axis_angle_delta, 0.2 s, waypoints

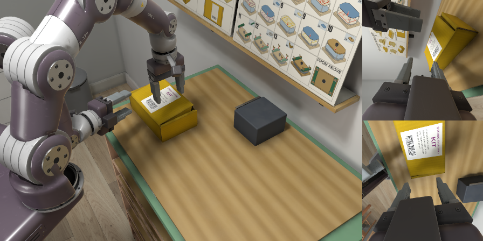R 501 -200 173, 0 0 -100, 89 -46 0, 70. L 428 -92 152, 98 -13 -17, -17 2 -99, 50. Base. Camera -189 -683 814, 63 41 -67, 50 -87 -6

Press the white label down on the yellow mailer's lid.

right position: 0.0 0.0 0.0
left position: 0.0 0.0 0.0
base: 0.0 0.0 0.0
